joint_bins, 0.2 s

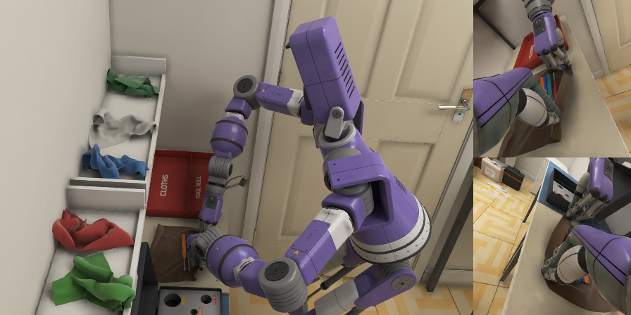R joints 111 44 -120 111 70 -20 -2, 411 -51 17, 0 4 -100, 24 97 4, 0, tips 15 41 125, 23 46 124, 3 49 126, -13 47 122. L joints 101 55 -98 110 87 -34 -26, 441 105 53, 1 -3 -100, -27 96 -3, 0, tips 12 -39 125, 20 -49 125, 4 -50 126, -13 -47 122. Torso joints 376. Base. Camera 472 1266 1305, -7 -80 -59, -100 2 9

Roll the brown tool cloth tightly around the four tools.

133 130 130 132 129 123 130 0 128 128 128 128 128 128 128 128 128 128 128 128 127 126 129 123 134 127 120 0 128 128 128 128 128 128 128 128 128 128 128 128 128 128 128 128
